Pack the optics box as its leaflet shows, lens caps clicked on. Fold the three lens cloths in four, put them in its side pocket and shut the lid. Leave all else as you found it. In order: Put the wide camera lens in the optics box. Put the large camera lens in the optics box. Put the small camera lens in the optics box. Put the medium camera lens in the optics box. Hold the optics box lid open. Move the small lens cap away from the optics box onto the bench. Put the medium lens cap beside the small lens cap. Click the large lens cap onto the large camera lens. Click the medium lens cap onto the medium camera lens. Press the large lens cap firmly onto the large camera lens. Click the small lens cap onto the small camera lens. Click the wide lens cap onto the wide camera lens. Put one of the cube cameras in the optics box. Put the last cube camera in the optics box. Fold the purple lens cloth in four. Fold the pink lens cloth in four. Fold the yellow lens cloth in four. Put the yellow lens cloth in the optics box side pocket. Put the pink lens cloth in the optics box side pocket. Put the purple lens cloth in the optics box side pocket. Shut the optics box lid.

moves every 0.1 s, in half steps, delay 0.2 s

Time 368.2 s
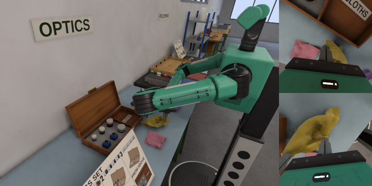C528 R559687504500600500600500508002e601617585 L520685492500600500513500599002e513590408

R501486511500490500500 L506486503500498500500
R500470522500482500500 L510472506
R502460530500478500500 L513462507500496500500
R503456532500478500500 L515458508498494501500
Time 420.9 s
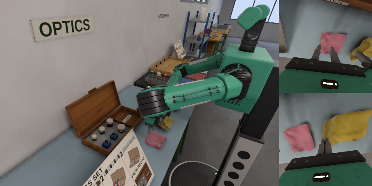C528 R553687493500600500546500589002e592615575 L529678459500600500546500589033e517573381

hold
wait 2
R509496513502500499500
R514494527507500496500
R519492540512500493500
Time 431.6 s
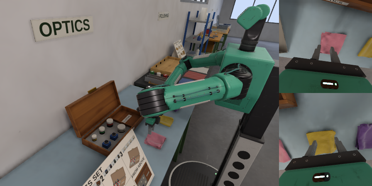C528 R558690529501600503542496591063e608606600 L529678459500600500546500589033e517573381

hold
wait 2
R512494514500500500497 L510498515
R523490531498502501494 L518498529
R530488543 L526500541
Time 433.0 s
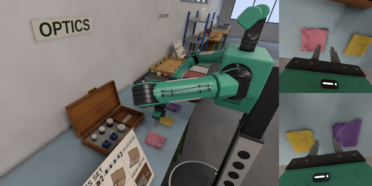C528 R574685553500600500544500590046e630598617 L542681482501600501545499589033e512579404

R547502563498502501497 L537516562
R545506560 L535516558
R542508557498502501497 L533518555502498499500
R537508553 L531518549
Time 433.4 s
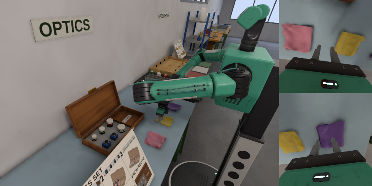C528 R584685568499600499545502589039e647593624 L550684496501600502544498590033e512585420

R534508548 L528518544
R528508540500502500500 L524516537503500501500
R523506531498502501500 L518512529
R513502516 L510506515
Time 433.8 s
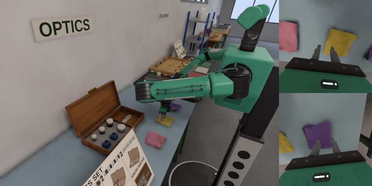C528 R592687580499600498545503589036e660590627 L557689507501600502543498590033e514591433

R505498504500500500497
hold
R500498496
hold
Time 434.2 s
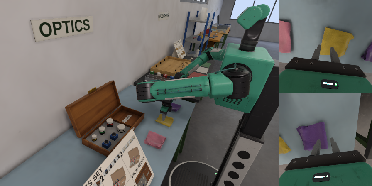C528 R594688583498600497546504589033e665589627 L558690511501600503543497590033e515594437

L502500499
hold
hold
hold
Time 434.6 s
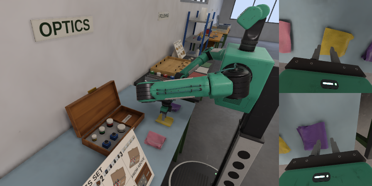C528 R594688583498600497546504589033e665589627 L558690511501600503543497590033e515594437

hold
hold
R500498496 L500498496
R499498494
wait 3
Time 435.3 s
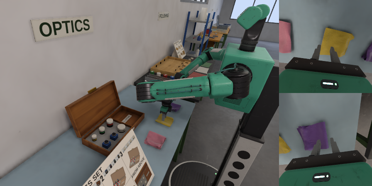C528 R594688583498600497546504589033e665589627 L558690510501600503543497590033e515594437

L496520497500498500504e502506504
L492540497
L494544497
L496536497
L498528496
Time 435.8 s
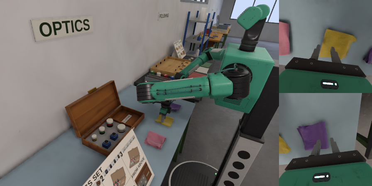C528 R594688583498600497546504589033e665589627 L557695510501600503542497590037e516596438

L501518497
L503508496
L501502497500498500494
L500502500
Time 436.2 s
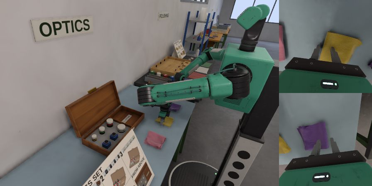C528 R594688583498600497546504589033e665589627 L557701510501600503542497590037e517600438

L504500503500500500492
L504500503
L504502503500500500492
L505502504
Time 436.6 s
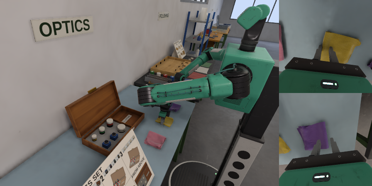C528 R594688583498600497546504589033e665589627 L557701511501600503542497591024e518600439

L505502504500500500494
L503502505
L503502505500500500494
L505502504
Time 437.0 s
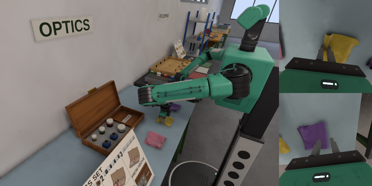C528 R594688583498600497546504589033e665589627 L558701512501600503542496591013e518600440

L505502504500500500495
L504502503500500500495
L503502501500500500495
hold
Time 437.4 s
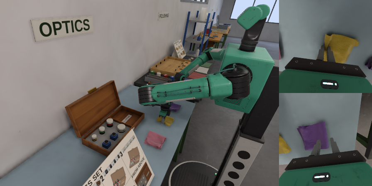C528 R594688583498600497546504589033e665589627 L558701514501600503542497591010e518600441

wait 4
L502498499
L502496499
L502492499
L501488497
L501484497498500501500
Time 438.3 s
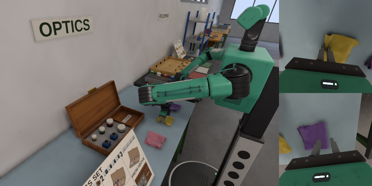C528 R594688583498600497546504589033e665589627 L558701514502600503542497591010e518600442

L502480499496500502500
L504472503496500502500
L505464504496500502500
L506458508
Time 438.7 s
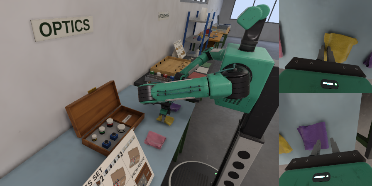C528 R594688583498600497546504589033e665589627 L558698514501600502542498591010e518598442

L508458511
L506474508
hold
hold
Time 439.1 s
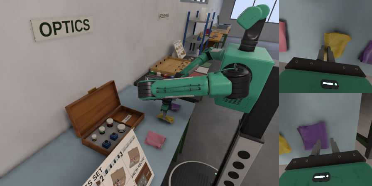C528 R594688583498600497546504589033e665589627 L560690516500600500542500591010e517594444

L501498497
hold
hold
L507478510500502500500
L515456524
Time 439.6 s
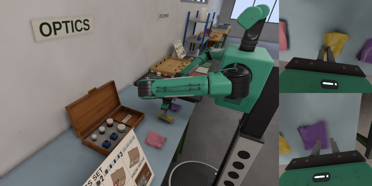C528 R594688583498600497546504589033e665589627 L560689517500600500542500591010e517593445

L516448530
L516446530
L513446525500498500500
L508444519500496500500
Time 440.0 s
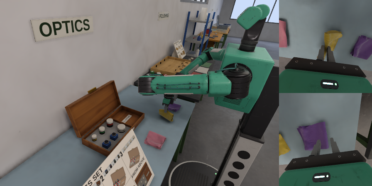C528 R594688583498600497546504589033e665589627 L562680523500600500543500590010e517590449

L497446511500486500500
L484448504500476500500
L472454494500470500500
L462464488500466500500
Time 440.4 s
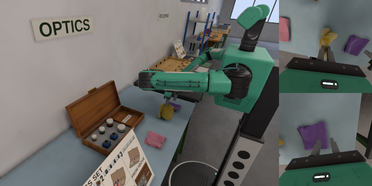C528 R594688583498600497546504589033e665589627 L563668527500600500535500594010e517584452

L455476483500464500500
L456484480500466500500
L475492486500480500500
L493496495501494502500
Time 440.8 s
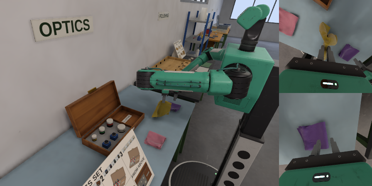C528 R594688583498600497546504589033e665589627 L554661524500600500510500600010e514580446

hold
hold
L501500497
hold
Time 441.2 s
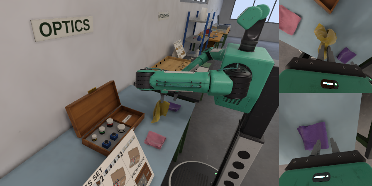C528 R594688583498600497546504589033e665589627 L552661524500600500504500600010e514579443

hold
hold
hold
hold
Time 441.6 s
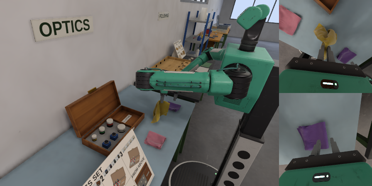C528 R594688583498600497546504589033e665589627 L552661523500600500504500600010e514579443

hold
hold
hold
hold
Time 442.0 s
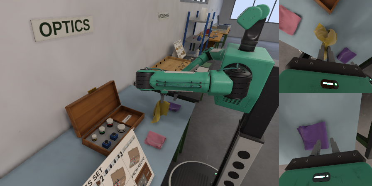C528 R594688583498600497546504589033e665589627 L552661523500600500504500600010e514579443

hold
hold
hold
hold
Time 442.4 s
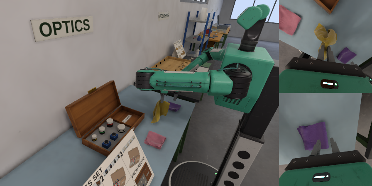C528 R594688583498600497546504589033e665589627 L552661523500600500504500600010e514579443

hold
hold
hold
hold
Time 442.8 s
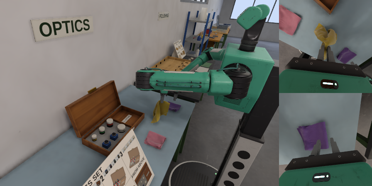C528 R594688583498600497546504589033e665589627 L552661523500600500504500600010e514579443

hold
hold
hold
hold
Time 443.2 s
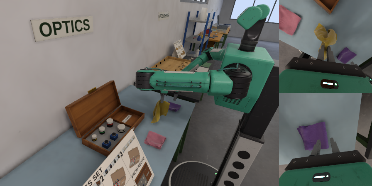C528 R594688583498600497546504589033e665589627 L552661523500600500504500600010e514579443

L505498488500486500500
L508498477500474500500e496500484
L510498472502470499500e496498484
L512500471500470500500e496500484
L513500473500470500500e498510483
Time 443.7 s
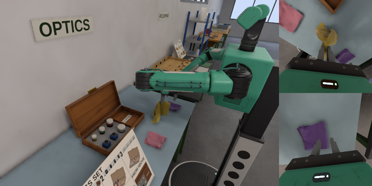C528 R594688583498600497546504589033e665589627 L552661521500600500494500600010e513579441

L515498472500470500500e499508485
L515500469500470500500
L514500470500470500500
L515500469499470498500
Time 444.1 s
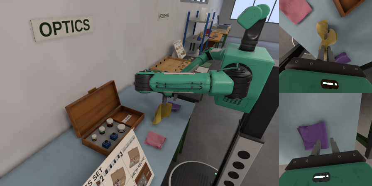C528 R594688583498600497546504589033e665589627 L555661516500600500471500596010e513580437

L515500469500470500500
L517502468500470500500
L521502466500470500500
L520502465500470500500
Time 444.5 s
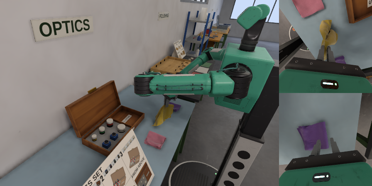C528 R594688583498600497546504589033e665589627 L558661510500600500450500586010e512582433

L518502466500470500500
L521504466500472500500
L521504466498472501500
L521504466498470501500
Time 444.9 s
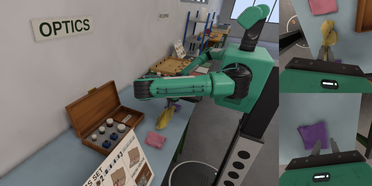C528 R594688583498600497546504589033e665589627 L563662503500600500431500573009e512585428

L521506466500470500500
L523508463500470500500
L522512461500470500500
L522522464500470500500
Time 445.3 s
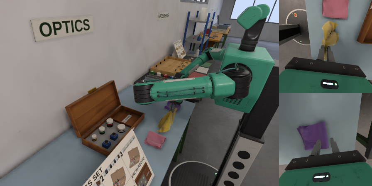C528 R594688583498600497546504589033e665589627 L567663496500600500417500555009e512588424

L519530467500474500500
L506530481500486500500
L489524497500496500500
L472522506e499498489
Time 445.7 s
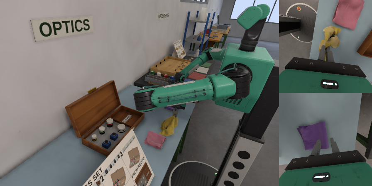C528 R594688583498600497546504589033e665589627 L572668488500600500406500535002e514595418

L461522512e498494492
L452522516e497494490
L449518518e499496494
L445516520e497492495
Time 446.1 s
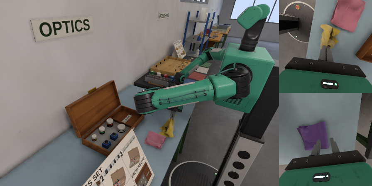C528 R594688583498600497546504589033e665589627 L566674489500600499406500533002e514596416

L442516519e498494496
L441516520e498496496
L441516520e498496501
L442514519e497494504
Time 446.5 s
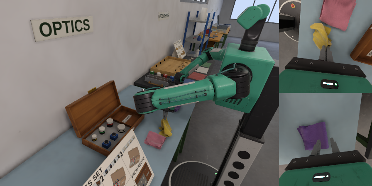C528 R594688583498600497546504589033e665589627 L554678494500600499406500534002e514594415

L442514519e498496505
L445512520e499500507
L450512517503500501500e500500509
L456510514
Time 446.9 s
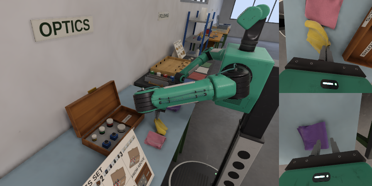C528 R594688583498600497546504589033e665589627 L540682498500600499406500534002e513594416

L463508511
L480504506
hold
L501498497
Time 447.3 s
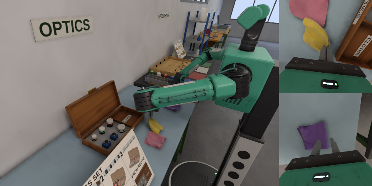C528 R594688583498600497546504589033e665589627 L530684502500600500406500534002e513594418

hold
L501500497
hold
hold
hold
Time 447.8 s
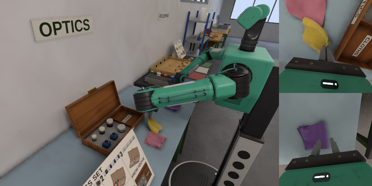C528 R594688583498600497546504589033e665589627 L529685502500600500406500534002e513594418

L515470494
L532444492500502500500
L538436491500504500500
L538438491500506500500
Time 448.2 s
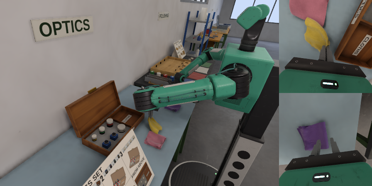C528 R594688583498600497546504589033e665589627 L531680502500600500406500534002e513593417

L539438493500506500500
L540438495500506500500
L540438495499506498500
L538438496499506498500
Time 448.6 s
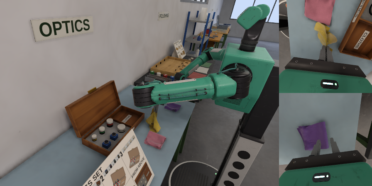C528 R594688583498600497546504589033e665589627 L540667501499600501407499538002e512587416

L539438497500506500500e496468514
L539438497500506500500e497464520
L538436500500506500500
L535436502500506500500
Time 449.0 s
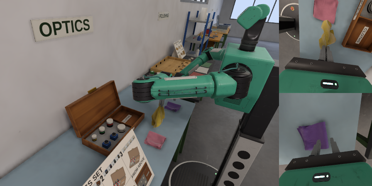C528 R594688583498600497546504589033e665589627 L549653501500600500409500542002e511580417

L533436503500504500500
L530440502499504498500
L519462501
L506486499
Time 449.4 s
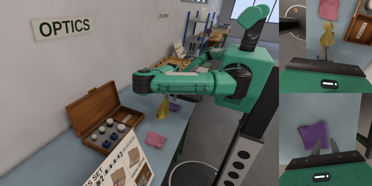C528 R594688583498600497546504589033e665589627 L556639502500600500411500545002e510573421

hold
hold
hold
hold
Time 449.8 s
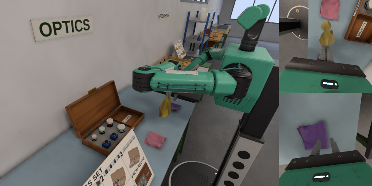C528 R594688583498600497546504589033e665589627 L557636502500600500411500546002e510571423

hold
hold
hold
hold
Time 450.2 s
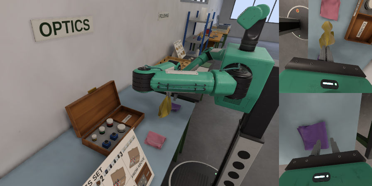C528 R594688583498600497546504589033e665589627 L557636502500600500411500546002e510571423

hold
hold
hold
hold
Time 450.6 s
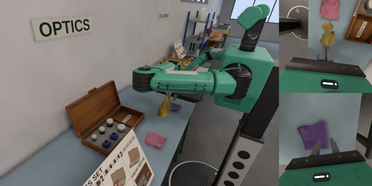C528 R594688583498600497546504589033e665589627 L557636502500600500411500546002e510571423

hold
hold
hold
hold
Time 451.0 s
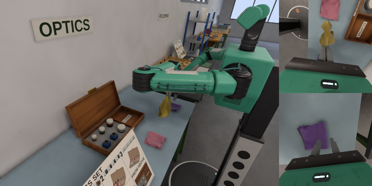C528 R594688583498600497546504589033e665589627 L557636502500600500411500546002e510571423

hold
hold
hold
hold
